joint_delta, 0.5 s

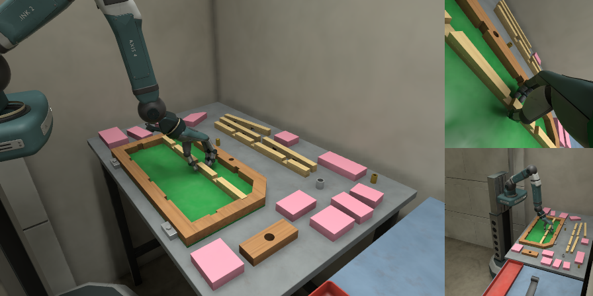R joints 7 48 125 -33 -23, 535 -56 28, 6 -25 -97, 98 20 1, 28, tips 15 25 124, 21 68 126, 4 68 125. Torso joints 745. Base. Camera 297 -835 524, 33 82 -48, 92 -39 -5

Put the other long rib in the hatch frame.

R490447464594507503t500499500i500501500m500502500 B500500500
